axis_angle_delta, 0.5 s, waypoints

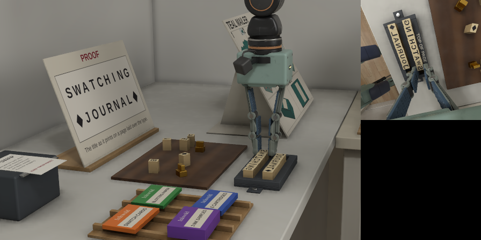R 384 87 43, -1 0 -100, 99 14 -1, 17. Camera -37 1144 377, 49 -84 -24, -87 -49 -3

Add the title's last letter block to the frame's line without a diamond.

position: 0.1 0.0 -0.1; rotation: 0.60 -0.80 0.05 0.1; gripper: 3.2
